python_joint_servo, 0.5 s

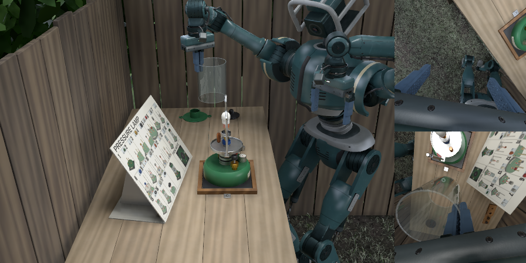R joints 130 37 -101 82 -60 108 -37, 459 -210 379, 0 0 -100, 99 -12 0, 3. L joints -8 126 37 119 -46 93 -135, 314 273 331, 0 0 -100, 0 -100 0, 110. Torso joints 350. Base. Camera 1272 1047 881, -48 -75 -45, -83 55 -4
right.servo_j([2.267, 0.652, -1.769, 1.433, -1.049, 1.877, -0.640])
right.gripper.move(0.003)
left.servo_j([-0.136, 2.197, 0.645, 2.081, -0.809, 1.615, -2.361])
left.gripper.move(0.110)
torso.move(0.350)
base.move(0.000, 0.000, 0.000)

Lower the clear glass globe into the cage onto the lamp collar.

right.servo_j([2.393, 0.279, -1.919, 0.958, -0.867, 1.954, -0.770])
right.gripper.move(0.000)
left.servo_j([-0.136, 2.196, 0.645, 2.083, -0.810, 1.613, -2.360])
torso.move(0.351)
